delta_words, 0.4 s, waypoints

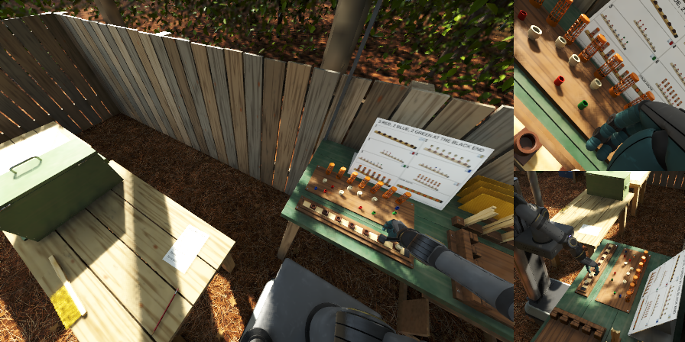R 496 660 232, 4 100 4, 51 -5 86, 21, tips 12 23 104, 20 56 105, 4 57 105. Base. Camera 726, 0 77 64, 100 0 0

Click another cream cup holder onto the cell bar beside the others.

R right 49 down 6 away 155 ccw 7 tipleft 1 open 6t500497500i500503500m501503500 B500500500
